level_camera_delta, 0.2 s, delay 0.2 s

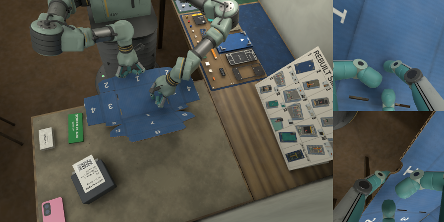R -108 909 591, 7 97 -25, 28 -26 -92, 10, tips 0 -1 148, 17 9 108, -16 10 109. L 6 901 476, -46 89 -6, -82 -40 41, 9, tips 0 0 147, 16 -9 108, -16 -9 108. Base. Camera 1769, 6 91 41, 100 -7 0

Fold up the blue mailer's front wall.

R509454468500500500501t500503498i500500500m500500500 L500510500500500499501t500501501i500500500m500500500 B500500500
